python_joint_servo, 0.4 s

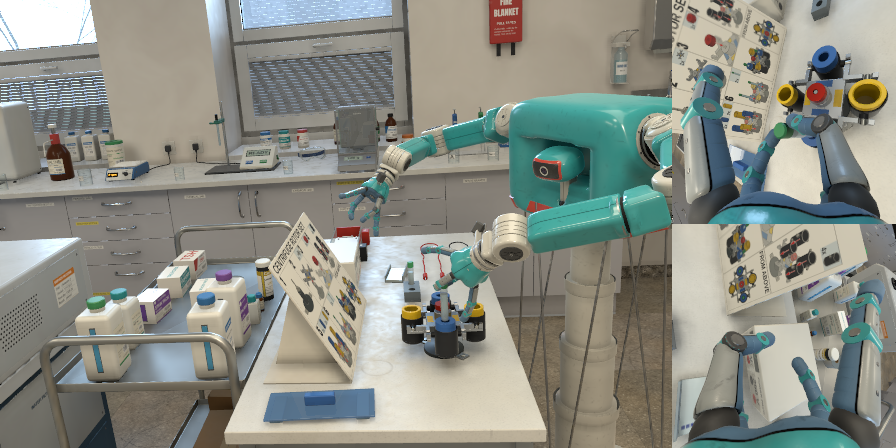R joints 26 74 -31 118 50 -46 123, 516 -337 212, 72 26 -64, 34 -94 1, 31, tips 0 -22 123, 90 0 114, 0 22 123, -92 0 112. L joints 64 63 -76 97 -59 30 -138, 521 167 187, 27 -74 -62, -94 -34 1, 12, tips 0 12 123, 80 0 119, 0 -13 123, -80 0 119. Torso joints 559. Base. Camera 1091 1239 679, -30 -91 -28, -94 33 -8
right.servo_j([0.447, 1.289, -0.550, 2.067, 0.873, -0.798, 2.152])
right.gripper.move(0.031)
right.move_thumb(0.000, -0.022, 0.123)
right.move_index(0.090, 0.000, 0.114)
right.move_middle(0.000, 0.022, 0.123)
right.move_ring(-0.092, 0.000, 0.112)
left.servo_j([1.111, 1.108, -1.324, 1.690, -1.033, 0.529, -2.415])
left.gripper.move(0.012)
left.move_thumb(0.000, 0.012, 0.123)
left.move_index(0.080, 0.000, 0.119)
left.move_middle(0.000, -0.013, 0.123)
left.move_ring(-0.080, 0.000, 0.119)
torso.move(0.559)
base.move(0.000, 0.000, 0.000)

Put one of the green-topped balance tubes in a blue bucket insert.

right.gripper.move(0.032)
right.move_thumb(0.000, -0.023, 0.123)
right.move_index(0.094, 0.000, 0.110)
right.move_ring(-0.096, 0.000, 0.109)
left.servo_j([1.095, 1.098, -1.323, 1.681, -1.036, 0.522, -2.428])
left.gripper.move(0.000)
left.move_thumb(0.000, 0.007, 0.120)
left.move_middle(0.000, -0.006, 0.119)
left.move_ring(-0.079, 0.000, 0.120)
